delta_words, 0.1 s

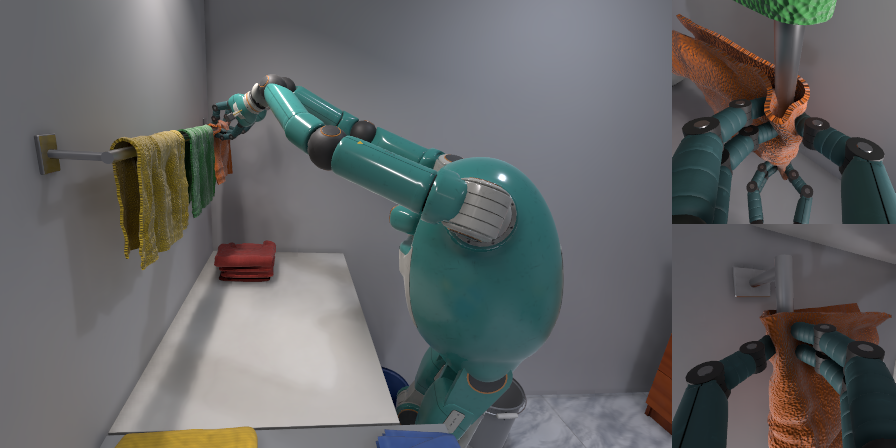R -365 64 1307, -83 53 16, 54 84 7, 11, tips 0 -12 144, 12 14 146, -12 18 148. L -347 66 1132, -77 48 42, -55 -83 -5, 10, tips 0 13 144, 12 -17 147, -12 -11 146. Base. Camera 1356, 2 29 96, 100 -6 0

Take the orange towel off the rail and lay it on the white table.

R down 1 near 1 tipaway 0 close 11t500507498i500495499m500490497 L left 1 down 1 near 1 tipaway 0 close 10t500496499i500510497m500504499
